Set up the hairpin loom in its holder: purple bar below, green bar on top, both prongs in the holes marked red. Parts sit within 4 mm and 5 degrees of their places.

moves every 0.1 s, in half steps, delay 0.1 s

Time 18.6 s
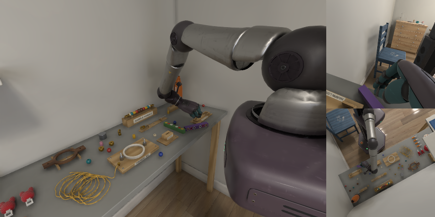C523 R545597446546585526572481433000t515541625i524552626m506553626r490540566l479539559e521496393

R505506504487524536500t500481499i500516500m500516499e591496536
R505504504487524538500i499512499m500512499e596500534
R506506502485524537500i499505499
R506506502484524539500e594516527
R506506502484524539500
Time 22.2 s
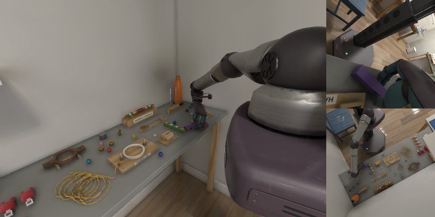C523 R545613447468594489531500405023t515527624i524563626m507565625r490540566l479539559e568523402

Rm500495500
Rt501505499i500497499m499499499
Rt501513497i499494499m499497498r500500498l500501498
Rt502519495i499491498m499495497r500500497l501500497
Rm500493497r500500497l501500497
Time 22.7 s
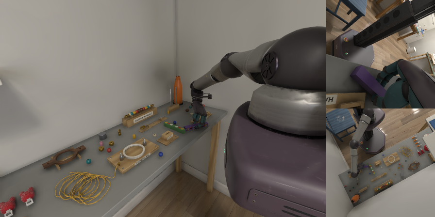C523 R545613447468594489531500405020t515527624i524562625m506563625r490540565l479539558e568523402

R499484497503498499500i499490497r500500497l501500497
R499458497508496494500r500500497
R499428497515492488500r500500497l500500498
R497402497520488479500t502517495i498491497r500500497l500500498
R492400497526484475500
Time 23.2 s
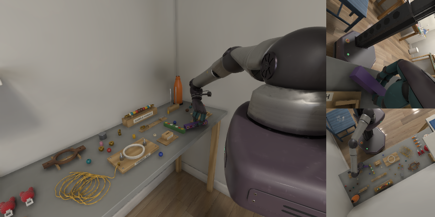C523 R544606447472596493534503406019t515528624i524561625m507562625r490540560l479539554e571510403

R489414502529482472500r500501497l500501498
R485438507530482470500
R481462512530480468500
R478478515530480468500r499501499l500501499
R475488517532480469500
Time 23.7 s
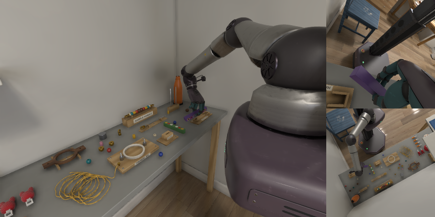C523 R542593449492599511548513413019t515528624i524561625m507562625r491541557l479540552e566492401

R477494517532480469500
R477496517532480469500i498490497r500501499l500501499
R477498517533480467500
R478498515533480467500
R478498515533480467500
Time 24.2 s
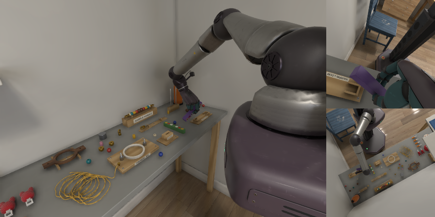C523 R538592454511594533563519425019t515528624i524562625m507562625r490542556l478542551e553487400

R478498515532480469500
R477500517534480470500
R477500517532480469500
R479500518532480469500
R479500516532480469500
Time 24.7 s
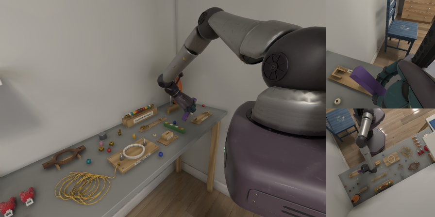C523 R534591459525579556577518439019t515528624i524562625m507562625r490542556l478542551e539488398

R479500516532480469500
R479502516533480467500
R479502518535482468500
R481502519535482468500
R481504519532480469500
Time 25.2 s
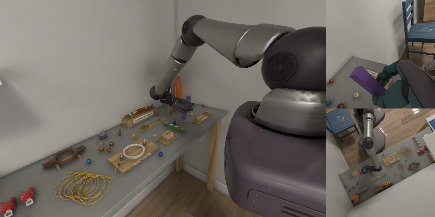C523 R530591464531557576588512455019t515528624i524562625m507562625r490542556l478542551e525495395

R481506517532480469500
R485514514526482473500
R488526509519488481500
R494534504512494489500
R499536502
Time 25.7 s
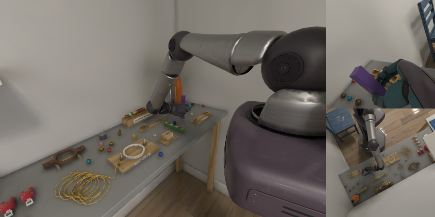C523 R527594468530536588594502467019t515528624i524561625m507562625r490542556l478542551e516507392

R501530498
hold
hold
hold
hold
